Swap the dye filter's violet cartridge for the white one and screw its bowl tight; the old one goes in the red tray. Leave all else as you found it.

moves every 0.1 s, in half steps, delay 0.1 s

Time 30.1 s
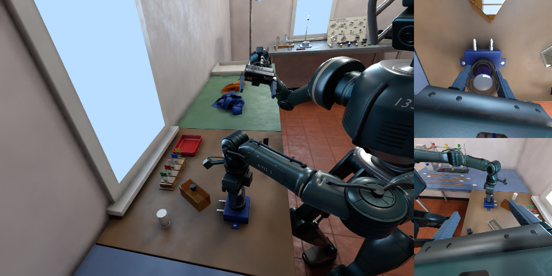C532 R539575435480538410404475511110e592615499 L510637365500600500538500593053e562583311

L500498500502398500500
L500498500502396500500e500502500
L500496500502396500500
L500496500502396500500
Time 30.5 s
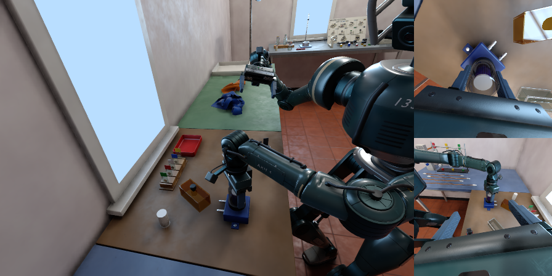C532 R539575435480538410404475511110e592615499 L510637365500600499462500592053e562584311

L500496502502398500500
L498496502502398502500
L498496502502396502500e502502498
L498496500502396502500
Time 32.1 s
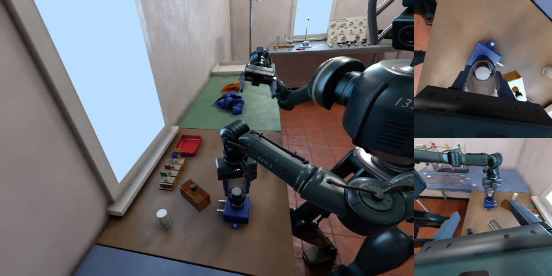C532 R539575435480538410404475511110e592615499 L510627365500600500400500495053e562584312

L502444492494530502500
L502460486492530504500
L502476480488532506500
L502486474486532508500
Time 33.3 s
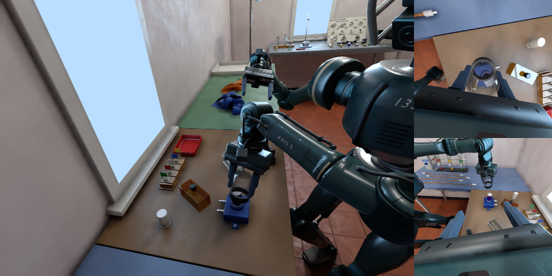C532 R538578431480539410404476511083e592615499 L511613351477595479424496564053e564572301

R469552430510508488500 L502492476484532510500
R465558420510510488500 L500492476486532510500
R465558418510510490500 L500494478490532512500
R467556420510510490500e458414526 L500494480492532512500
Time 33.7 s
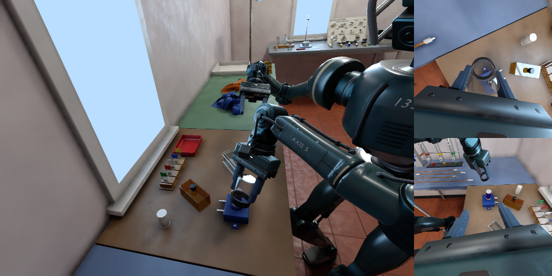C532 R531589415478547415403483515066e589609502 L511611346464590476442498582053e567570295

R473546434508508492500e458396526 L500494486496526512500
R481534452506506494500e460420512 L500496490498518510500
R482530462504506494500e458478490 L500498490498514508500
R480528464504506494500e454532471 L500498490498514508500
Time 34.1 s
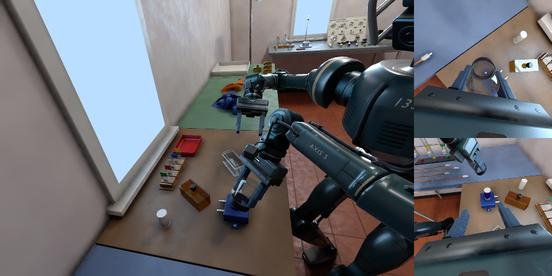C532 R525599402477554419403488520066e580590507 L511610343452586481458497591053e571569287

R477536450506506492500e441568447 L500498488498520510500
R471550430508508490500 L500496484498528514500
R465558416510508490500 L500496482498532516500
R465560414512508490500 L502496482498534518500
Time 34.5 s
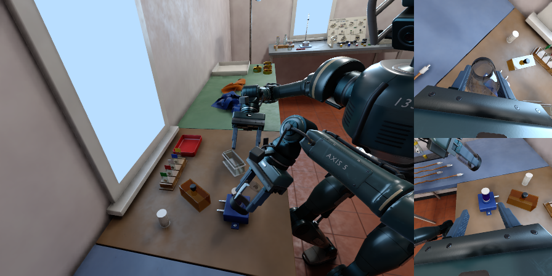C532 R520608389477559423403494524066e567602496 L511610340442581489475495597053e575570280

R469556422512510490500 L502494482498532518500
R473550432510510490500 L502494482498532518500
R477538450506506492500 L504494484496534518500
R484524468504504494500 L504494484496534518500
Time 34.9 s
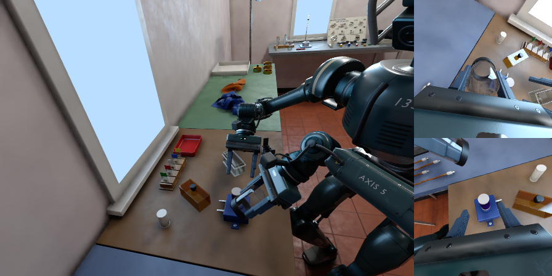C532 R513620373477567429404499530066e554613476 L512609336430572504501495600053e585572269

R494512484 L504494484498530516500
R498506494 L504496486498526514500
L502496490498520510500
L500498494498514506500
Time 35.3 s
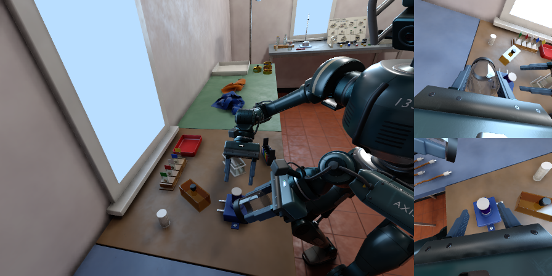C532 R511623370478568430405500531066e552615471 L513608333425563519523499597053e595574261

L500500496500508504500
hold
hold
hold
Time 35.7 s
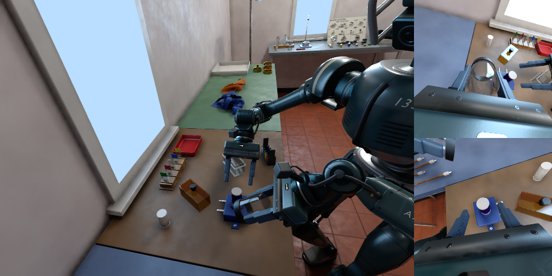C532 R511623370478568430405500531066e552615471 L513607332424561522528500596053e599575259

R498506496
R496512490500500500492
R494524480
R490534472500500500489
R490538468
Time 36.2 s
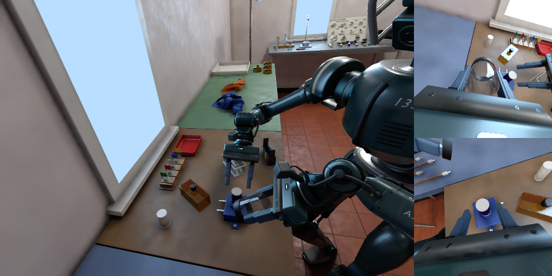C532 R510625368477568430405500531058e552616469 L513607332424562522528500596053e598575259

R490536470500500500497
R492526478
R494516486
hold
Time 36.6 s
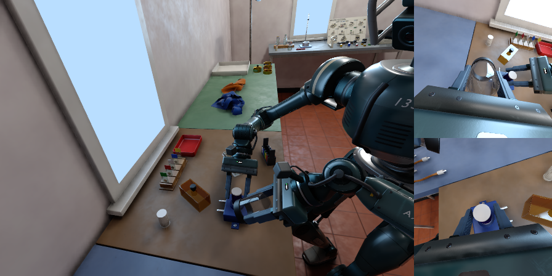C532 R508633361478568430405500531047e551619463 L513607332424562522528500596053e598575259

R500502498
R500500500500500502480
hold
hold
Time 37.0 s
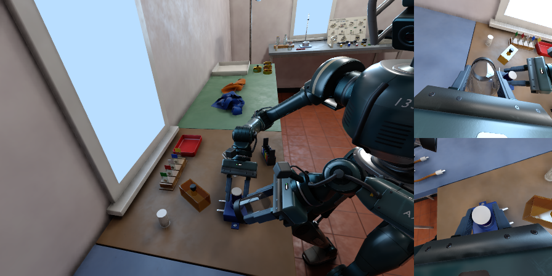C532 R508634361477568430405500531038e551620463 L513607332424562522528500596053e598575259

hold
hold
R500500500500500500495
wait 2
R500494500
R500486500
R500472500
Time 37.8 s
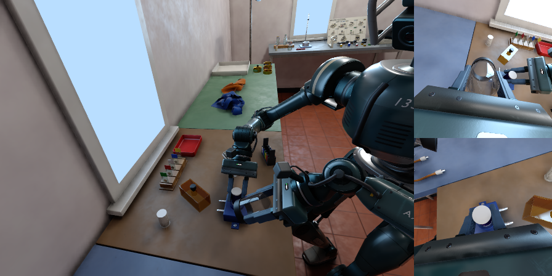C532 R508634361477568430405500531031e551620463 L513607332424562522528500596053e598575259

R500462502
R498454506500502500500
R494452514500504500500
R482462532500512498500
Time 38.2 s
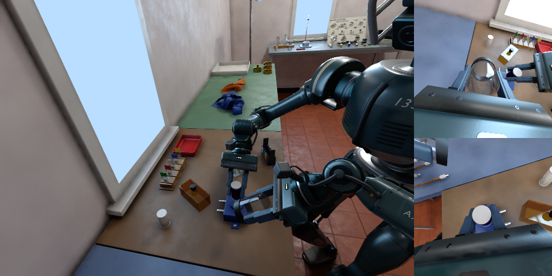C532 R508626361477568430405500531031e549617462 L513607332424562522528500596053e598575259

R469474554500518500500
R459486574500524500500
R453496589500530500500
R449500597500532500500
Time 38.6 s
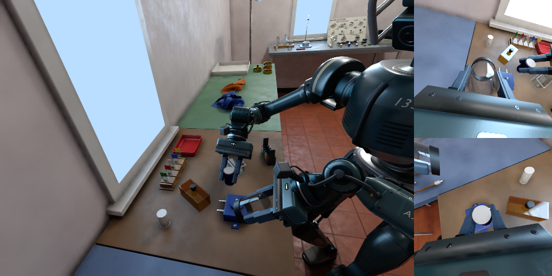C532 R502619372468568434410500543031e550613469 L513607332424562522528500596053e598575259

R449500599500532500500
R447500599500532500500
R447500599500532500500
R449502599500532500500
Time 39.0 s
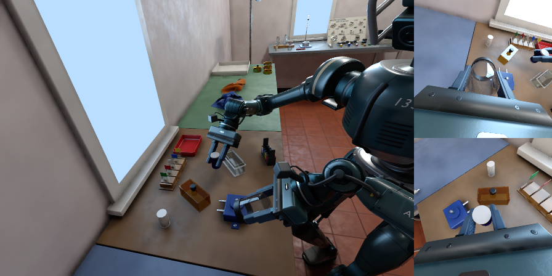C532 R491619394453568443423500564031e556610482 L513607332424562522528500596053e598575259

R449502599500532500500
R449500601500532500500
R451500601502534500500
R451500599502534500500
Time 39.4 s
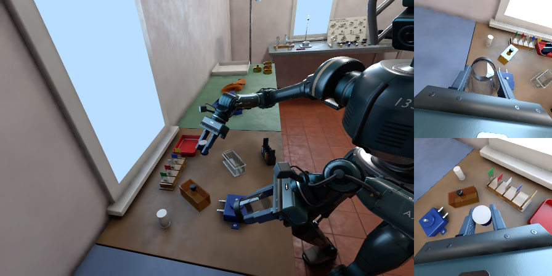C532 R479620416441568456440501580031e562605490 L513607332424562522528500596053e598575259

R451500601500532500500
R451500601500532500500
R451502601500532500500
R451502599500532500500
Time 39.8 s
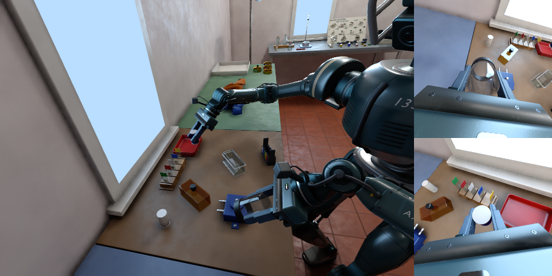C532 R469619438432568472462500592031e565602495 L513607332424562522528500596053e598575259

R455504596502530500500
R463512580502526500500
R473522560500520500500
R484536536500512502500
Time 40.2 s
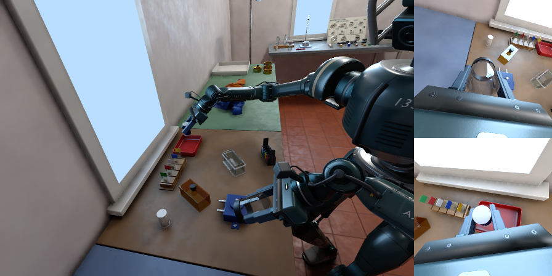C532 R459621459428568488483500599031e565600495 L513607332424562522528500596053e598575259

R492546518500506502500
R498548506
R500542502
R500532500
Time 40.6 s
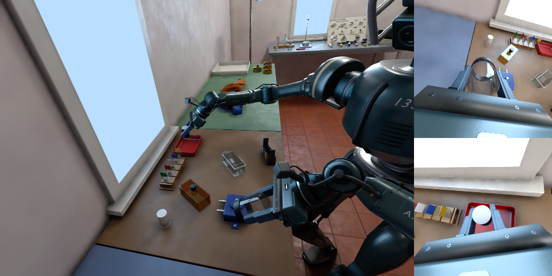C532 R456630464427568492489500599031e566603495 L513607332424562522528500596053e598575259

R500518498
R500508498
R500502500
hold
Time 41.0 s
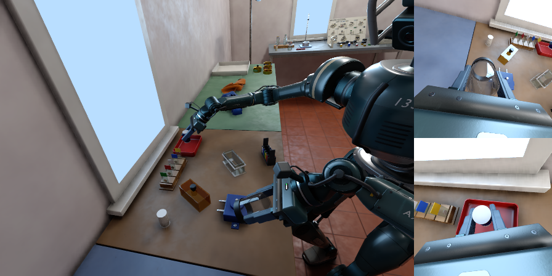C532 R456634464427568492489500599031e566605494 L513607332424562522528500596053e598575259

hold
R500504500
R500514500
R500526500
R500534500502502500500
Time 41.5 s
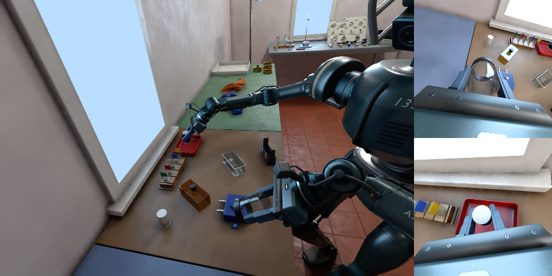C532 R456636464427568492489500599031e567605494 L513607332424562522528500596053e598575259

R500534500
R502528500
R502518500
R500508500
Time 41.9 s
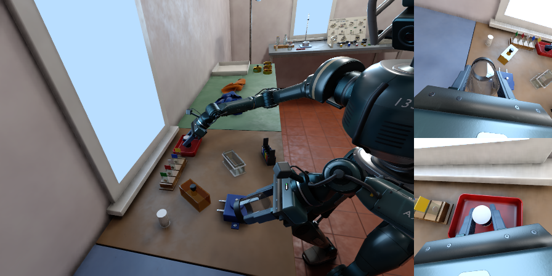C532 R456643464427568493490499599031e567608493 L513607332424562522528500596053e598575259

hold
L500500500
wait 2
R500504500500500498516
hold
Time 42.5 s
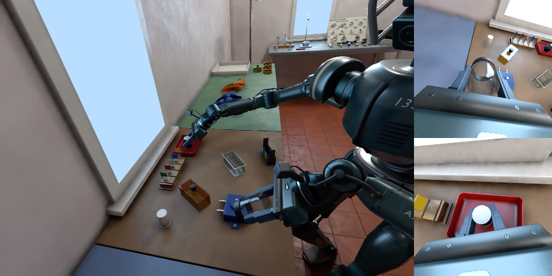C532 R456643464427568493490499599032e567608493 L513607332424562522528500596053e598575259

hold
hold
R500494500
R500486500
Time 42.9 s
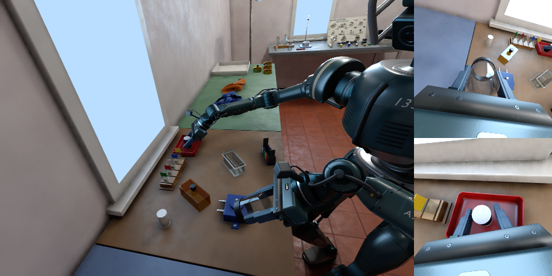C532 R456644464427568493490499599047e567608492 L513607332424562522528500596053e598575259

R500470500
R500454500
R500442494500498500500
R498438482500496500500
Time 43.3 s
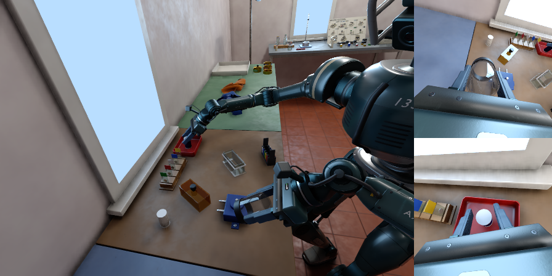C532 R456636464427568493490499599047e566606493 L513607332424562522528500596053e598575259

R496444460498492500519
R497462436500488500500
R497478416500484500500
R495490400500482502500
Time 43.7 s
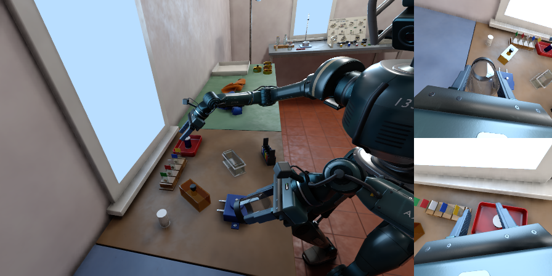C532 R456626453428568488483500598061e563604492 L513607332424562522528500596053e598575259

R493494394500482502500
R495496392500480500500
R495494394500480500500
R495496394498480500500
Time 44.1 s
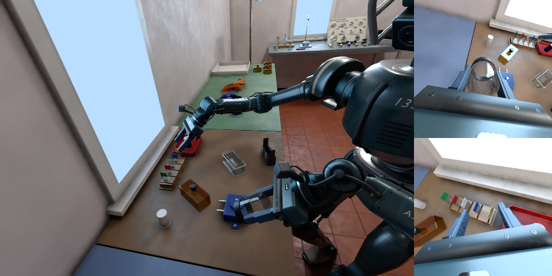C532 R455624430430568477469500595066e555608482 L513607332424562522528500596053e598575259

R495496392498480500500
R497496392500480500500
R497494394500480502500
R497494394500480502500
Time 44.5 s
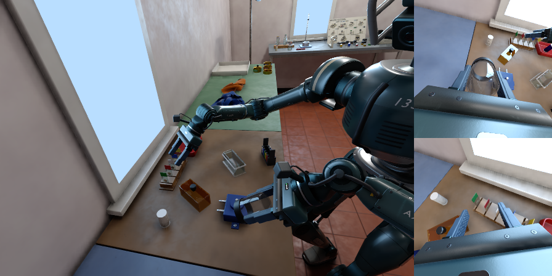C532 R454624406434568467455500589066e547609469 L513607332424562522528500596053e598575259

R497496394500480500500
R497500396500480500500
R497508398500482500500
R497518400498482500500
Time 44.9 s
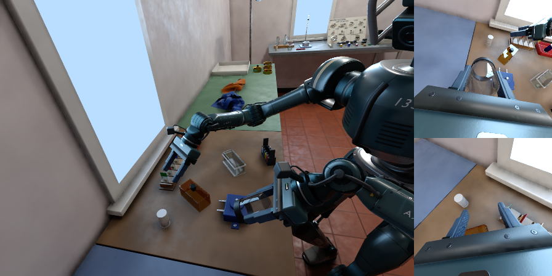C532 R453623383440568457442500581066e541608455 L513607332424562522528500596053e598575259

R497528410498484502500
R499534426500486502500
R501530444500490500500
R500520464500494500500
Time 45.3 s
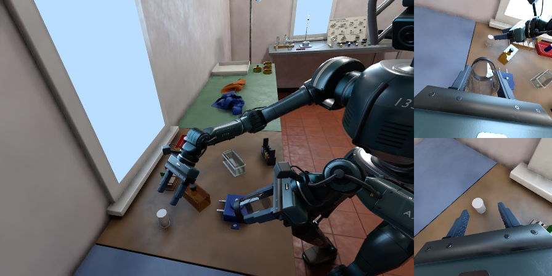C532 R452630365445567451433500574066e538608441 L513607332424562522528500596053e598575259

R500510482500496500500
R500504494
hold
hold
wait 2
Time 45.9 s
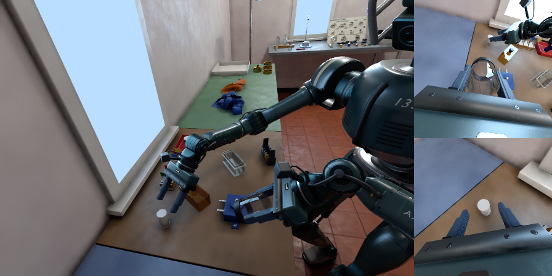C532 R452632361446567449431500573066e538608437 L513607332424562522528500596053e598575259

R496506498
R492514492500500500492
R486528484
R480538480500500500490
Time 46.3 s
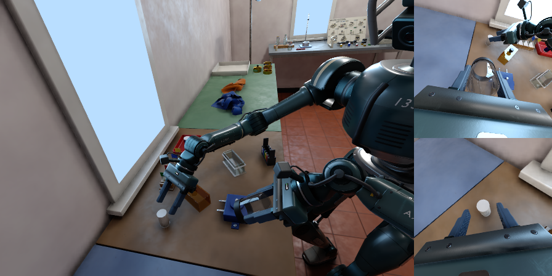C532 R451634360446567449431500573058e538608436 L513607332424562522528500596053e598575259

R476544478
R478542478498500502497
R484530484
R490518492500500500500
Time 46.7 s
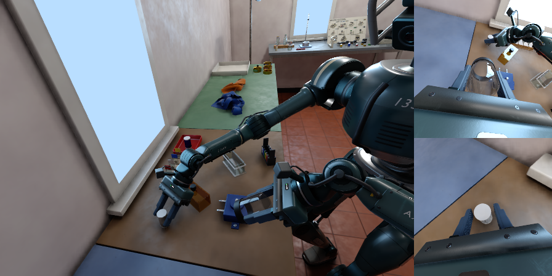C532 R446643355446567449431500573047e537606427 L513607332424562522528500596053e598575259

R496508496
hold
hold
R500500502500500500480
hold
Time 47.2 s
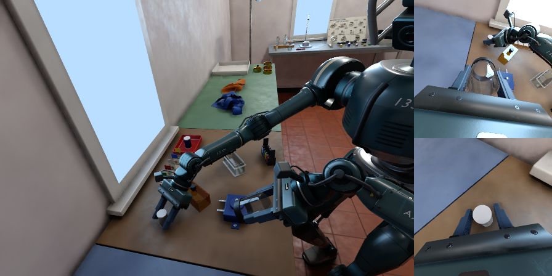C532 R445645355446567449431500573047e537605424 L513607332424562522528500596053e598575259

hold
hold
hold
hold
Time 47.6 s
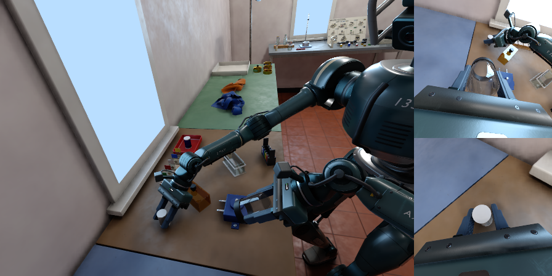C532 R445645355446567449431500573033e537605424 L513607332424562522528500596053e598575259

hold
hold
R500500500500500500495
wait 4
R500492500
R500482500
R498464500
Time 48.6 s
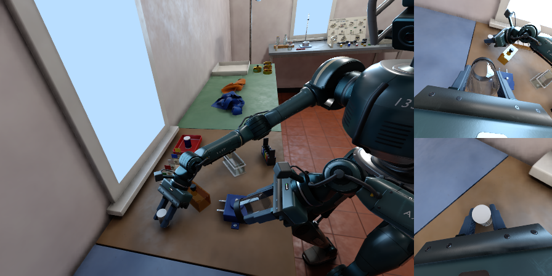C532 R445644355446567449431500573031e537605424 L513607332424562522528500596053e598575259

R498450500
R500436500
R502430500e492484506
R510430502500498500500
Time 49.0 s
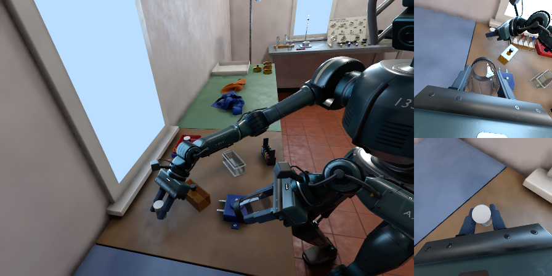C532 R445632355446567449431500573031e536602426 L513607332424562522528500596053e598575259

R524440502500494500500
R544456504500490500500
R568474507500484500500
R588490509500480500500
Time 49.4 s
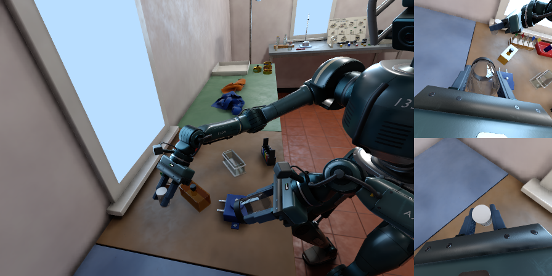C532 R452620355449567446427500569031e535601431 L513607332424562522528500596053e598575259

R600498509500476498500
R604502509500474498500
R606502509500474500500
R606502509500476500500
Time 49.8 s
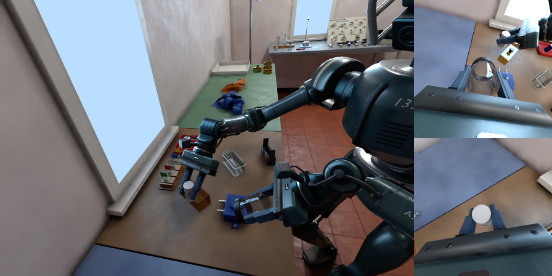C532 R474619358459567438416499555031e539609445 L513607332424562522528499596053e599575259

R606502511500476498500
R602502511500476498500e528524542
R596506509500478498500
R578518507500482498500
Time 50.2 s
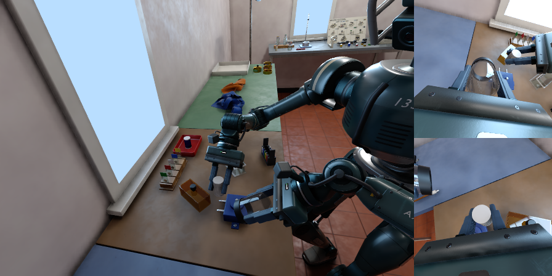C532 R497619360470567432408499540031e544614456 L513607332424562522528500596053e599575259

R558528505500486498500
R534534502498490500500
R514534500
R504526500
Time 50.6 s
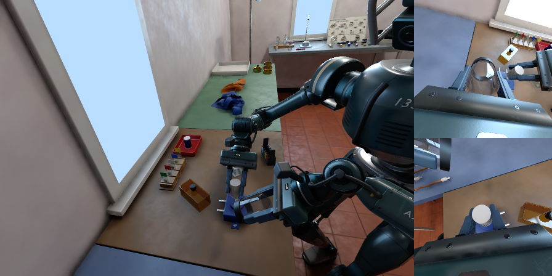C532 R508625361477567429405500531031e549618461 L513607332424562522528500596053e598575259

R500516500
R500508500
hold
hold
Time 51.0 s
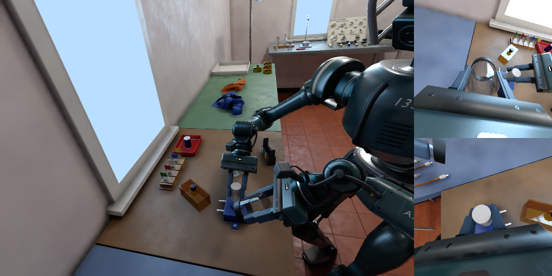C532 R508629361477567429405500531031e551620462 L513607332424562522528500596053e598575259

hold
R500502500
R500506500
R500510500502500498500
R500510500
R500510500500500500500
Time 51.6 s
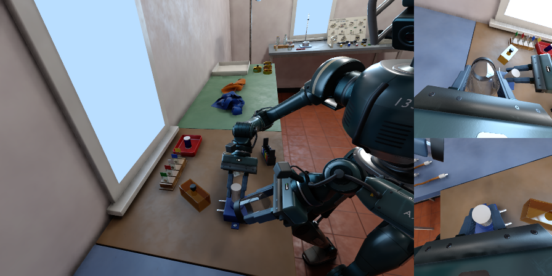C532 R508630361477567430405500531031e551620462 L513607332424562522528500596053e598575259

R500512500
R498512500
R498512500
R498512502
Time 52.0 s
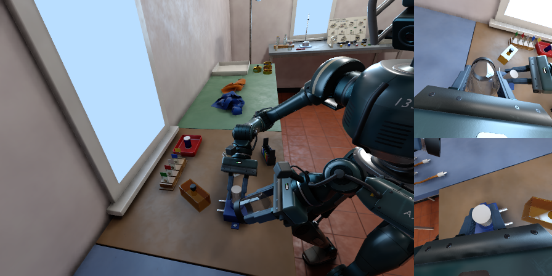C532 R508632361477567430405500531031e552621462 L513607332424562522528500596053e598575259

R498512502
R498510502
hold
hold
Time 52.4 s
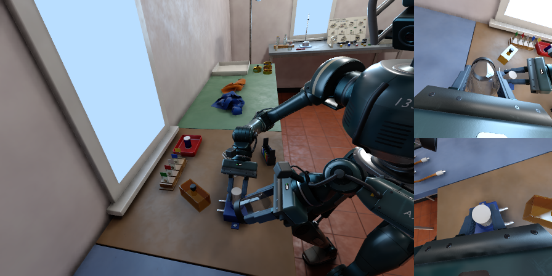C532 R508634361477567429405500531031e553621463 L513607332424562522528500596053e598575259

R500500500500500500500
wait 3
R500500500500500500516
hold
hold
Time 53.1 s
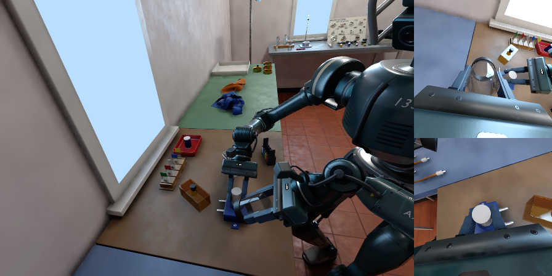C532 R508634361477567429405500531036e553621463 L513607332424562522528500596053e598575259

R500500500
R500498502 L500500502500500498500
R500492504 L500502506498498496500
R502480510 L498502512498494490500
